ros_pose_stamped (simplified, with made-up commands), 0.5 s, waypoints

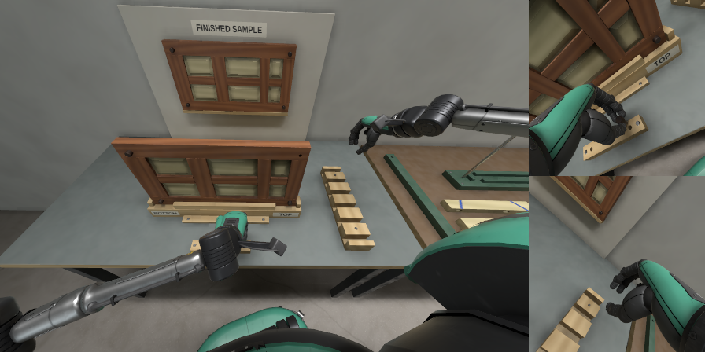R 465 -460 992, 18 -2 -98, 97 -14 18, 24, tips 15 27 125, 24 66 126, 6 66 126, -10 40 66, -21 39 59. L 350 -45 833, 4 -1 -100, -96 29 -5, 7, tips 15 -34 124, 24 -56 126, 6 -55 125, -10 -41 59, -22 -40 53. Base. Head -18 41. Camera 122 -26 1324, 65 -23 -72, -31 -95 3
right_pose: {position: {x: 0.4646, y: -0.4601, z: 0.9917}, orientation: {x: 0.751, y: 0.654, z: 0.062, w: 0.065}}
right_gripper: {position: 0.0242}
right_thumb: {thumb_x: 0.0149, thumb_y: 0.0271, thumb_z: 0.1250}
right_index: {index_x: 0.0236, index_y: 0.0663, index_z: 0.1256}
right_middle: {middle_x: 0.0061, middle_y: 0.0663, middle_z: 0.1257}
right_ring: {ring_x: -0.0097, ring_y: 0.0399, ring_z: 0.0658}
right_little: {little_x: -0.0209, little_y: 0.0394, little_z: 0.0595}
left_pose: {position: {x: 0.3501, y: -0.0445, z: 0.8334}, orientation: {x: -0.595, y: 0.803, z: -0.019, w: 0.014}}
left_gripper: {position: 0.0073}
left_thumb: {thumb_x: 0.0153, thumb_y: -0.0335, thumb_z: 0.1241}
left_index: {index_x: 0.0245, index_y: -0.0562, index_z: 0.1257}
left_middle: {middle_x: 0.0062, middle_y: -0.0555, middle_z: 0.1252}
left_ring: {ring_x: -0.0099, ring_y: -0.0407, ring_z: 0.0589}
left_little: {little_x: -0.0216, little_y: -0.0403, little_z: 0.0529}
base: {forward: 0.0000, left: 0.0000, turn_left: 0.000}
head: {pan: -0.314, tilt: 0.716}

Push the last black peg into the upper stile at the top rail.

right_pose: {position: {x: 0.4649, y: -0.4604, z: 0.9916}, orientation: {x: 0.751, y: 0.654, z: 0.062, w: 0.065}}
right_gripper: {position: 0.0245}
right_thumb: {thumb_x: 0.0149, thumb_y: 0.0272, thumb_z: 0.1250}
right_index: {index_x: 0.0236, index_y: 0.0664, index_z: 0.1257}
right_middle: {middle_x: 0.0060, middle_y: 0.0664, middle_z: 0.1257}
right_ring: {ring_x: -0.0098, ring_y: 0.0399, ring_z: 0.0656}
right_little: {little_x: -0.0214, little_y: 0.0395, little_z: 0.0589}
left_pose: {position: {x: 0.3695, y: -0.0810, z: 0.8792}, orientation: {x: -0.614, y: 0.766, z: -0.129, w: 0.136}}
left_gripper: {position: 0.0000}
left_thumb: {thumb_x: 0.0159, thumb_y: -0.0411, thumb_z: 0.1221}
left_index: {index_x: 0.0235, index_y: -0.0526, index_z: 0.1243}
left_middle: {middle_x: 0.0060, middle_y: -0.0523, middle_z: 0.1236}
left_ring: {ring_x: -0.0099, ring_y: -0.0419, ring_z: 0.0577}
left_little: {little_x: -0.0215, little_y: -0.0411, little_z: 0.0520}
